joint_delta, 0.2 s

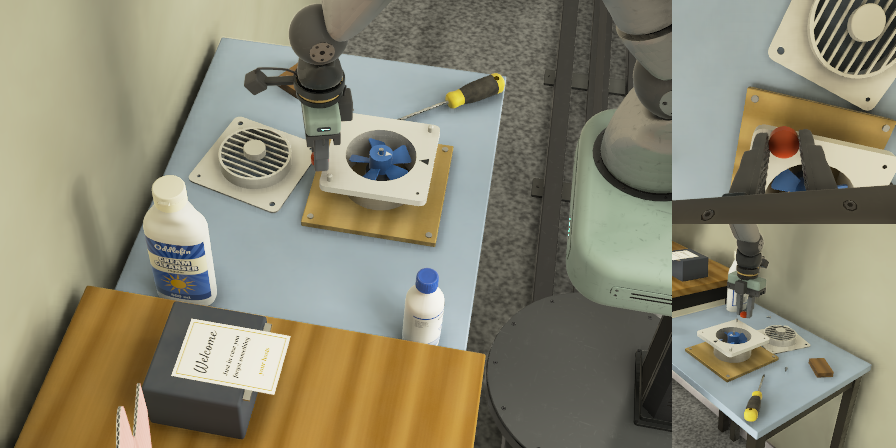R joints -1 29 13 110 -10 41 1, 511 94 843, 0 0 -100, 32 -95 0, 25. Torso joints 450. Camera 278 1111 1932, 13 -63 -77, -98 -20 0

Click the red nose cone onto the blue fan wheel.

R531442505584510475474475
